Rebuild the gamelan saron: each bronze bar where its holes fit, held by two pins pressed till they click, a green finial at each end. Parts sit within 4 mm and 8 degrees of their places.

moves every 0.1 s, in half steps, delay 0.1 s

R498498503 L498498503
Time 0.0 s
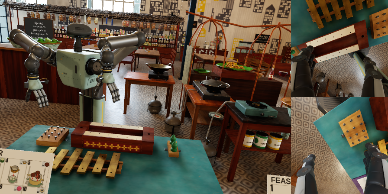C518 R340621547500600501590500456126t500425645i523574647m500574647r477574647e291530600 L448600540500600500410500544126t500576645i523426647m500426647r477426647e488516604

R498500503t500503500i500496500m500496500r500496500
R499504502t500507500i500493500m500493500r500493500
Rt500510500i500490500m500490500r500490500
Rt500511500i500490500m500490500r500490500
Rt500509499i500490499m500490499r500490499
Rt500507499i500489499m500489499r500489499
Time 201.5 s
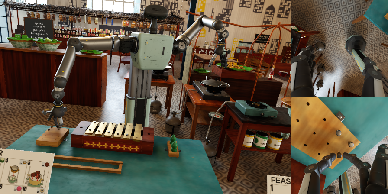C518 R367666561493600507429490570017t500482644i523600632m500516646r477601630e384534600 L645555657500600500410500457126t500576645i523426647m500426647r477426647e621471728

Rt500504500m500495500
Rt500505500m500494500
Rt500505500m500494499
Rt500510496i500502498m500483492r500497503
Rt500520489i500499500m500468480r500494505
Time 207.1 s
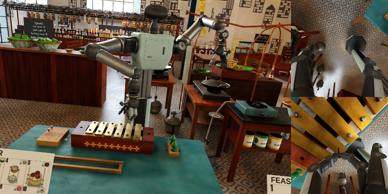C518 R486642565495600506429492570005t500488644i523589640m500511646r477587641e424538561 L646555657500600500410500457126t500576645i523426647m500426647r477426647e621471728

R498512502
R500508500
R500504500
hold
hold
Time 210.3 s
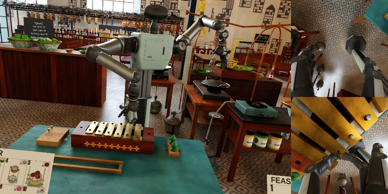C518 R486646565495600506429493570018t500481644i523590639m500517647r477588640e425541561 L646555657500600500410500457126t500576645i523426647m500426647r477426647e621471728

R480478522i500506495r500511491
R485500515t500499500i500505496r500508493
R494516505498500500500i500507494r500505496
R498524500i500506495
R498526500
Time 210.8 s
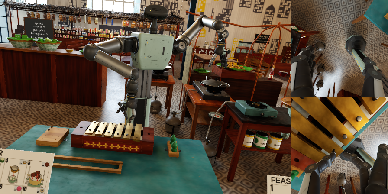C518 R483644568495600504429494570018t500482644i523599632m500518647r477602630e421539562 L646555657500600500410500457126t500576645i523426647m500426647r477426647e621471728

R496532502
R496530502t500496502i500501499
R496522504
Rt500495503
Rt500493503
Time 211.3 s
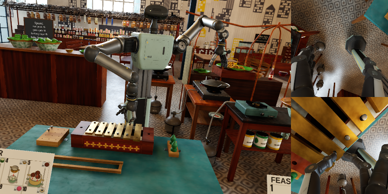C518 R483648567496600504429495570016t500484643i523602630m500518647r477602630e422542562 L646555657500600500410500457126t500576645i523426647m500426647r477426647e621471728

hold
R492510503t500490504m500502500
R486492503t500489504e496488500
R470474500t500488504m500502500r500500499
R440470493t500494502
R408478493502502502500t500502499r500501499
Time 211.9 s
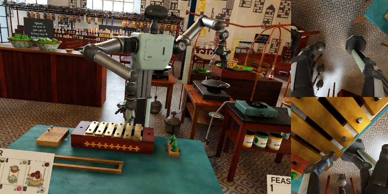C518 R480646567495600504429494570026t500475646i523602629m500519647r477602630e419539563 L646555657500600500410500457126t500576645i523426647m500426647r477426647e621471728

R390488491
R389496489502502500500t500505498
R389502487
R391504487500502502500
R393506487
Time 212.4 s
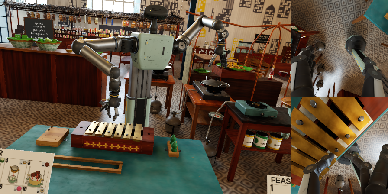C518 R453643564495600506430492571025t500477645i523602629m500520647r477603629e397535581 L645554657500600500410500457126t500576645i523426647m500426647r477426647e621471728

R393508487500502500500
R391508487500504500500
R393510489
R393510489500502502500
R393512487
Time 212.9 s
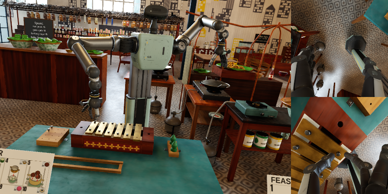C518 R423645560495600506432492573024t500478645i523602629m500520647r477603629e385532599 L646555657500600500410500457126t500576645i523426647m500426647r477426647e621471728

R393512487500502502500
R393514489e492502521
R393516489500502502500e497502516
R395516487e502504506
R393516487500502500500
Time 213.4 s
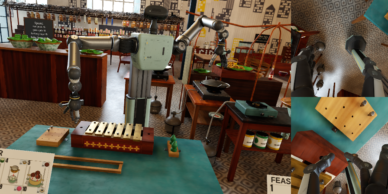C518 R393650556494600507433491574024t500478645i523602629m500520647r477603629e382531605 L646555657500600500410500457126t500576645i523426647m500426647r477426647e621471728

R395520489
R399524490500502502500
R400528490
R418532491498502502500
R442536495
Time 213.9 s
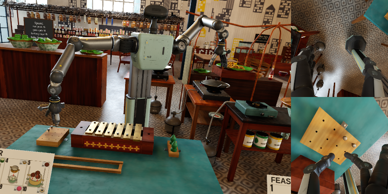C518 R365656552494600508434490575024t500478645i523602629m500520647r477603629e385534599 L645555657500600500410500457126t500576645i523426647m500426647r477426647e621471728

R470538498
R492534501
R502520504
hold
R502498502
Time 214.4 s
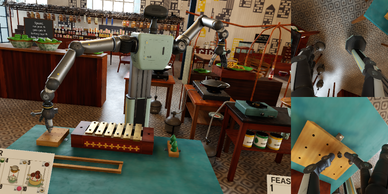C518 R356666551494600508435490575024t500478645i523602629m500520647r477603629e390539591 L645555657500600500410500457126t500576645i523426647m500426647r477426647e621471728

hold
hold
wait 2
R502496502
hold
hold
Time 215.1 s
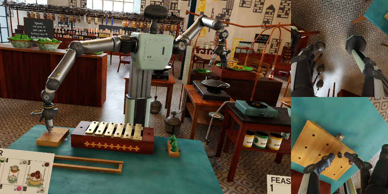C518 R357666551494600507435490575024t500478645i523602629m500520647r477603629e390539591 L645555657500600500410500457126t500576645i523426647m500426647r477426647e621471728

hold
R500498502t500504500m500496500
R500500502t500504499m500493498r500499501
R500500504t500514495i500496503m500479492r500495504
Rt500502500i500500499m500498500r500499500
Rt500503501i500501499m500500502r500501499
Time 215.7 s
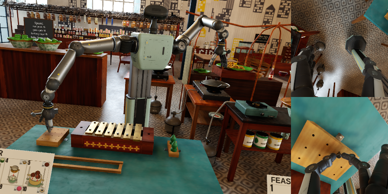C518 R356666551494600507435490575009t500484644i523600631m500510644r477600631e390539591 L645555657500600500410500457126t500576645i523426647m500426647r477426647e621471728

Rt500507498i500501500m500490496r500501500
Rt500520491i500497503m500471484r500497503
Rt500528484i500494505m500460472r500494505
Ri500494505m500462474r500494505
Ri500494505r500494505
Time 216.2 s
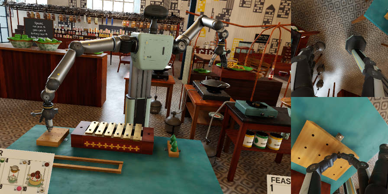C518 R356666551494600507435490575006t500486644i523598633m500510645r477598633e390539591 L645555657500600500410500457126t500576645i523426647m500426647r477426647e621471728

Ri500494505r500494505
Ri500493505r500493505
R500494502i500494504
R500476502
R504454502i500496502r500497502
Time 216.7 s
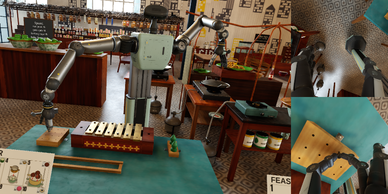C518 R356665551494600507435490575006t500487643i523589640m500510645r477589640e390539591 L645555657500600500410500457126t500576645i523426647m500426647r477426647e621471728

R522440500i500496502r500496502
R543436495i500495503
R567442491i500495503
R585450487r500496502
R598458484502498500500
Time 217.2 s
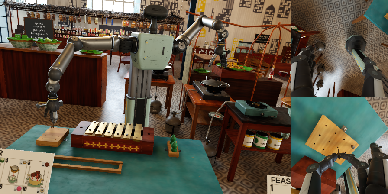C518 R368650549494600507435491575006t500487643i523583643m500510645r477585642e384533601 L645555657500600500410500457126t500576645i523426647m500426647r477426647e621471728

R604466482i500499500r500496502
R604472482500498498500
R604476484r500497501
R604478484i500498501
R606480483500498500500
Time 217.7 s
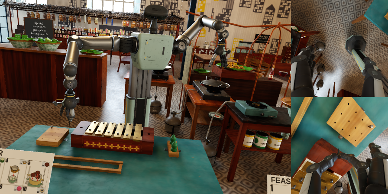C518 R396642544494600507433491574006t500487643i523581644m500510645r477580644e384531600 L645555657500600500410500457126t500576645i523426647m500426647r477426647e621471728

R604482482i500497501r500498501
R608484483500498498500
R606486483
R606486483500498498500
R606488483
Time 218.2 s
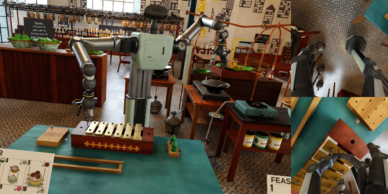C518 R425638539494600506432491573006t500487643i523578645m500510645r477577645e391533589 L646555657500600500410500457126t500576645i523426647m500426647r477426647e621471728

R606490485500498500500
R608490485
R606492483500498498500
R606492483500498498500e567502441
R604494484500498500500e577492438
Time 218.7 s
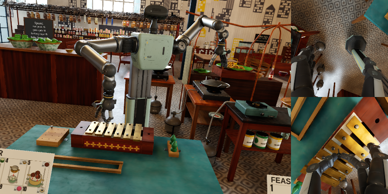C518 R454636534494600507431491572006t500487643i523578645m500510645r477577645e405536573 L646555657500600500410500457126t500576645i523426647m500426647r477426647e621471728

R608496483e583484443
R606498483498498498500e587486447
R606500483e590494451
R602504484500498500500e598494456
R598508484500496500500e599498462
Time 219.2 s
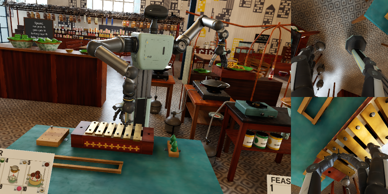C518 R483636529494600506430492571006t500487643i523578645m500510645r477577645e428533559 L646555657500600500410500457126t500576645i523426647m500426647r477426647e621471728

R586514485e586508475
R555524492e559516487
R522524498
R504516500
R498504502
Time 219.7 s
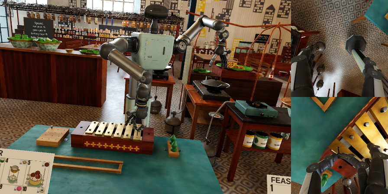C518 R500641526494600506429491570006t500487643i523578645m500510645r477577645e447535553 L646555657500600500410500457126t500576645i523426647m500426647r477426647e621471728

hold
hold
hold
hold
hold
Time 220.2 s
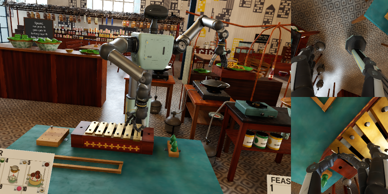C518 R500641526494600506429492570006t500487643i523578645m500510645r477577645e447535553 L646555657500600500410500457126t500576645i523426647m500426647r477426647e621471728

R496500502
hold
hold
hold
R498506502
R498514502
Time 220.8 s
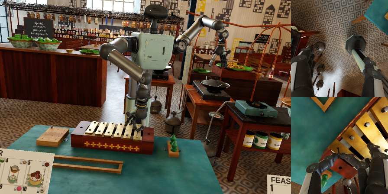C518 R499642526494600506429492570006t500487643i523578645m500510645r477577645e447535553 L646555657500600500410500457126t500576645i523426647m500426647r477426647e621471728

R498514502
R498510502
hold
hold
hold
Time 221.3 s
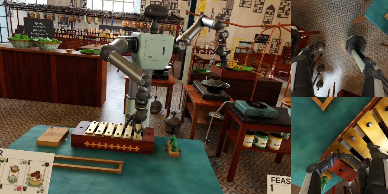C518 R499645526494600506429492570006t500487643i523578645m500510645r477577645e447537553 L646555657500600500410500457126t500576645i523426647m500426647r477426647e621471728

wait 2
R498500500
R498502500
R500506500
R500510502
R498510502
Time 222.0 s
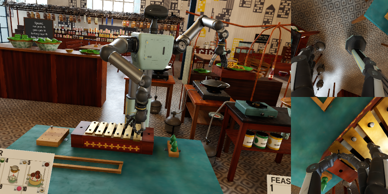C518 R499646526494600506429492570006t500487643i523578645m500510645r477577645e448537553 L646555657500600500410500457126t500576645i523426647m500426647r477426647e621471728

R498510502
hold
hold
hold
hold
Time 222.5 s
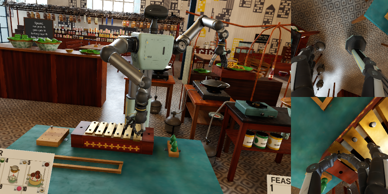C518 R499647526494600506429491570006t500487643i523578645m500510645r477577645e448538553 L646555657500600500410500457126t500576645i523426647m500426647r477426647e621471728

R498508502
R498514502t500520490m500470483
Rt500507497m500489495
R498508502t500499500m500499500
Rm500499500
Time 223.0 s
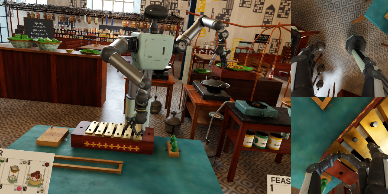C518 R499649526494600506429492570007t500487643i523578645m500511645r477577645e449539553 L646555657500600500410500457126t500576645i523426647m500426647r477426647e621471728

Rt500499500m500499500
Rt500499500m500500499
Rt500498500m500500499
Rt500498500m500500499
R498494502
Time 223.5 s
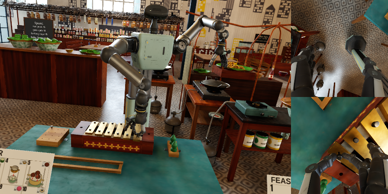C518 R499650526494600506429492570012t500484643i523578645m500513645r477577645e449540553 L646555657500600500410500457126t500576645i523426647m500426647r477426647e621471728

R498476502
R496460502
R487462511498500498500t500501500
R478476522t500500501i500510495m500503501r500510495
R481496516t500499501i500516491m500504501r500514492
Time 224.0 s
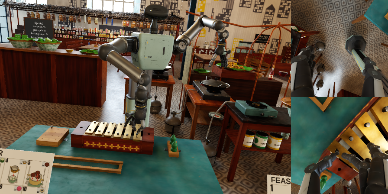C518 R497643527495600505429493570012t500483643i523578645m500513645r477577645e445536553 L646555657500600500410500457126t500576645i523426647m500426647r477426647e621471728

R489514507t500498501i500516490r500514492
R498524502500500500500t500498501i500515490m500503501r500513491
R502526500t500498501i500510493r500512492
R498530504t500496502i500507495r500510493
R496534504t500494503
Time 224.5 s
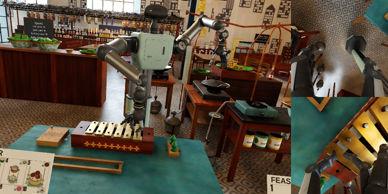C518 R496646528495600505429494570014t500485643i523600631m500517646r477598633e443537554 L646555657500600500410500457126t500576645i523426647m500426647r477426647e621471728

R496524502t500493503
Rt500492503r500501499
Rt500491503
Rt500490504
R496508504t500487504m500502500
R490490505t500486504
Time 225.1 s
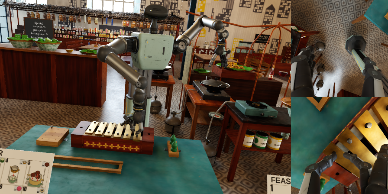C518 R496649528496600504429494570015t500485643i523601630m500517646r477600631e443539554 L646555657500600500410500457126t500576645i523426647m500426647r477426647e621471728

R477474506t500486504
R447470512t500493501m500501500
R416476523t500502499i500501499
R399486528t500506498e419482530
R396494526r500503498
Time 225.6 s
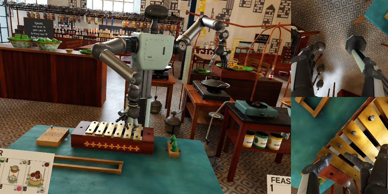C518 R485644531495600505429493570029t500473646i523602630m500519646r477600631e432536557 L646555657500600500410500457126t500576645i523426647m500426647r477426647e621471728

R396500526500500502500i500502498
R398502526
R400504524r500501499
R400506524502500500500
R399506528
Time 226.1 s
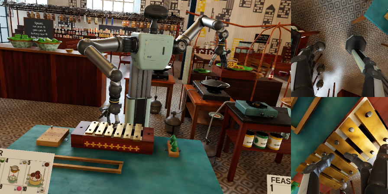C518 R457643537495600505429493570024t500478645i523601631m500519646r477603629e409533569 L646555657500600500410500457126t500576645i523426647m500426647r477426647e621471728

R399506528
R397508528500500502500
R398508526
R400510526
R400510526
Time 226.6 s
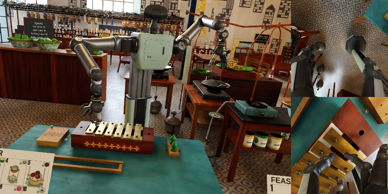C518 R429645544494600506429492569024t500478645i523601631m500519646r477603629e393533586 L645555657500600500410500457126t500576645i523426647m500426647r477426647e621471728

R400510526
R400510526502500502500
R399512528
R400514526
R401514528e485500539
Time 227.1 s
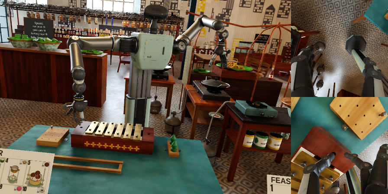C518 R401649551494600507429491569024t500478645i523601631m500519646r477603629e384532600 L645555657500600500410500457126t500576645i523426647m500426647r477426647e621471728

R401514528e487504535
R404516524
R402518526
R404522526500500502500
R408526525
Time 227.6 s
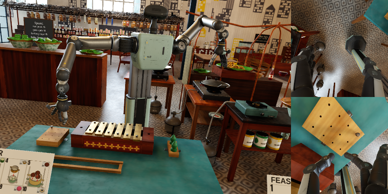C518 R374654557494600507429491569024t500478645i523601631m500519646r477603629e381532607 L645555657500600500410500457126t500576645i523426647m500426647r477426647e621471728

R428530518
R451534514
R475536508
R496532504
R502518502
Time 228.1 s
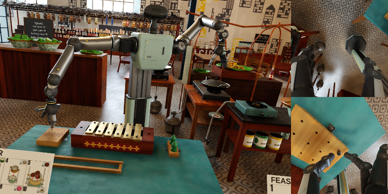C518 R357663561494600507429490569024t500478645i523601631m500519646r477603629e384534601 L645555657500600500410500457126t500576645i523426647m500426647r477426647e621471728

hold
hold
hold
hold
R502496500
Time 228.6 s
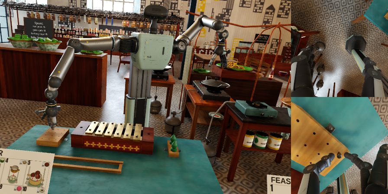C518 R357666561493600507429490570024t500478645i523601631m500519646r477603629e385535599 L645555657500600500410500457126t500576645i523426647m500426647r477426647e621471728

R504496500
hold
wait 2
Rt500503500i500502498m500497500
Rt500503499i500501499m500496499
R500500504t500513496i500499501m500482493r500496504
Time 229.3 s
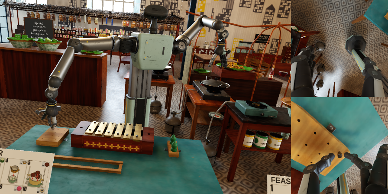C518 R357666561493600507429490570023t500478645i523601631m500519646r477603629e385535599 L645555657500600500410500457126t500576645i523426647m500426647r477426647e621471728

Rt500502500i500502498m500499500r500500501
Rt500505498i500502498m500493498r500499501
Rt500507498i500498501m500490497r500497503
Rt500515493i500496503m500478489r500495504
Rt500524488i500495504m500468480r500493505
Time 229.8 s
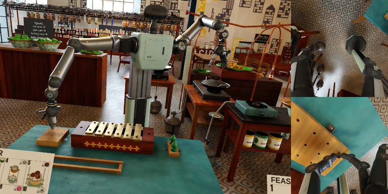C518 R357666561493600507429490570009t500484643i523599632m500511644r477600631e385535599 L645555657500600500410500457126t500576645i523426647m500426647r477426647e621471728

Rt500525486i500496503m500466477r500494505
Rt500526486i500497502m500465476r500493505
Ri500498501m500464476r500493504
Ri500499500r500494504
R502496502r500494504
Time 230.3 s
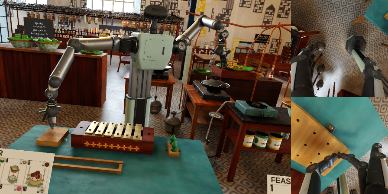C518 R357666561493600507429490570006t500486643i523588641m500510644r477590639e385535599 L645555657500600500410500457126t500576645i523426647m500426647r477426647e621471728

Rr500493504
Ri500504498r500496502
R502488502
R502466502r500498501
R510448505
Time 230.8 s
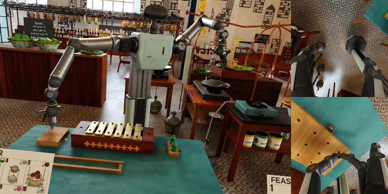C518 R357665561493600507429490570006t500487643i523587641m500510644r477583643e385535600 L645555657500600500410500457126t500576645i523426647m500426647r477426647e621471728

R530440506e480476545 Le500500500
R554438504i500499500r500498501
R576444504
R594454502i500498501
R602464502i500495502r500499500
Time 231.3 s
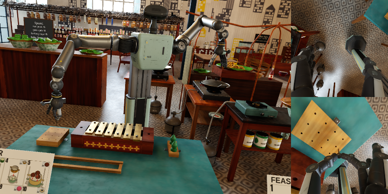C518 R368650562493600506429490569006t500487643i523587641m500510644r477580644e379529612 L645555657500600500410500457126t500576645i523426647m500426647r477426647e621471727

R606470505
R606474505i500495503r500499500e498504498
R604476505500500498500i500494503r500498501e503508490
R604480505e506508478
R604482505i500498501
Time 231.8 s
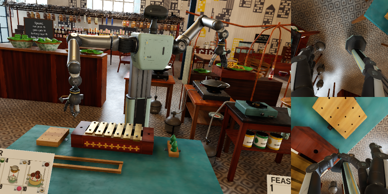C518 R397642562493600506429491569006t500487643i523581644m500510644r477579645e379528614 L645555657500600500410500457126t500576645i523426647m500426647r477426647e621471727

R608484505i500499500
R606486505
R608486503500500498500
R608486505
R606488505
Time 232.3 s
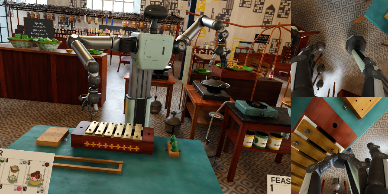C518 R426638563493600506429491569006t500487643i523578645m500510644r477577646e384531601 L646555657500600500410500457126t500576645i523426647m500426647r477426647e621471728

R606490505
R606492505e553512420
R608494505500500498500e563508419
R608492503e571506420
R606496505
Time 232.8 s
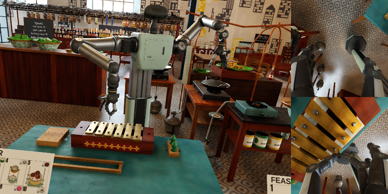C518 R455635564494600506429491569006t500487643i523578645m500510644r477577646e397534581 L646555657500600500410500457126t500576645i523426647m500426647r477426647e621471728

R606498505e586502425
R606498505500500498500e600490428
R608500505e606490434
R602508504e611486443
R594514504e602494456
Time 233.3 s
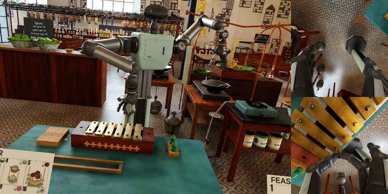C518 R485635565494600506429492570006t500487643i523578645m500510644r477577646e423534561 L646555657500600500410500457126t500576645i523426647m500426647r477426647e621471728

R570518504e574508474
R536526503e543516487
R512522503
hold
R498498500
